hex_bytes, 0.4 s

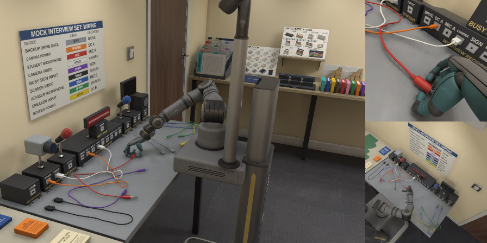R -216 808 1555, -1 91 -42, -100 -1 1, 14, tips 14 20 90, 14 57 91, 6 36 61. Base. Camera 806, 1 36 93, 100 -4 0

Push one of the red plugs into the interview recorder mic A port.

8217F57DE800800800D71804814801800800800800800800800800800
